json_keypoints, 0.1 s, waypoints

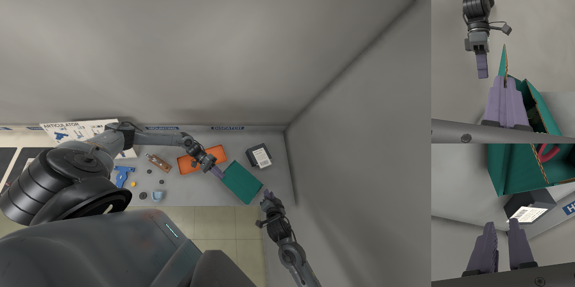R 395 -148 170, 58 32 -75, -25 94 21, 18. L 298 84 188, -3 -100 0, -60 1 -80, 2. Base. Camera 201 37 952, 26 23 -94, 67 -74 0
{"right": {"points": [325.3, -186.9, 259.8, 399.5, -166.1, 165.8, 390.1, -130.4, 173.9]}, "left": {"points": [300.8, 203.6, 188.1, 291.0, 83.8, 179.7, 304.2, 83.5, 197.2]}, "base": [0.0, 0.0, 0.000]}

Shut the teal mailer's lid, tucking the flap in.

{"right": {"points": [390.1, -149.4, 263.7, 447.2, -131.8, 150.4, 414.3, -54.8, 181.0]}, "left": {"points": [295.9, 203.7, 179.8, 287.6, 84.0, 168.6, 297.8, 83.6, 190.1]}, "base": [-0.2, 0.2, 0.000]}
